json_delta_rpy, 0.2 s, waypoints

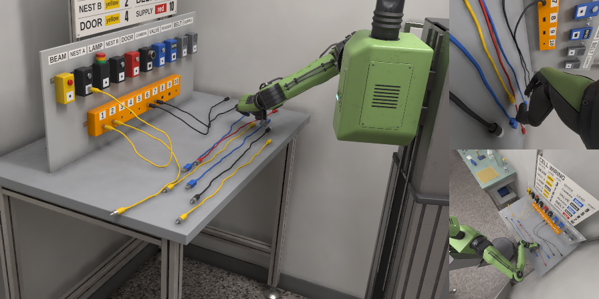R 329 -536 36, -24 -70 -67, 92 -39 8, 11, tips 18 28 106, 18 65 108, 7 43 74, -10 40 66. Base. Camera 336 1243 676, 4 -92 -40, -100 -7 6

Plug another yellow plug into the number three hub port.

{"arm": {"position": {"x": -0.2, "y": 1.1, "z": -28.0}, "rotation": {"roll": 3.6, "pitch": 0.7, "yaw": 1.8}, "grip": 0.06, "thumb": {"thumb_x": 0.0, "thumb_y": 4.9, "thumb_z": -1.2}, "index": {"index_x": 0.0, "index_y": -4.5, "index_z": -1.2}, "middle": {"middle_x": 0.0, "middle_y": -0.1, "middle_z": -0.3}, "ring": {"ring_x": -0.1, "ring_y": 0.6, "ring_z": -0.6}}, "base": {"forward": 0.0, "left": 0.0, "turn_left": -0.1}}
